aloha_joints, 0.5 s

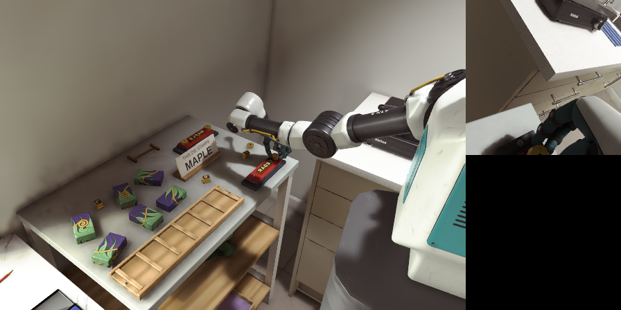R joints 45 18 33 -12 -109 139, 439 -485 903, 0 -1 -100, -91 -41 0, 18, tips 15 30 124, 24 64 125, 5 63 125, -10 43 56, -22 42 51. Torso joints 462. Base. Camera 144 561 1654, 33 -75 -58, -90 -43 4
[0.790, 0.315, 0.585, -0.207, -1.895, 2.419, 0.19, 0.015, 0.030, 0.124, 0.024, 0.064, 0.125, 0.005, 0.063, 0.125, -0.010, 0.043, 0.056, -0.022, 0.042, 0.051, 0.462, 0.000, 0.000, 0.000]

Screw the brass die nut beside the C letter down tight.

[0.656, 0.311, 0.837, -0.276, -1.920, 2.187, 0.25, 0.015, 0.027, 0.124, 0.024, 0.067, 0.125, 0.005, 0.067, 0.125, -0.010, 0.042, 0.056, -0.022, 0.042, 0.051, 0.462, 0.000, 0.000, 0.000]
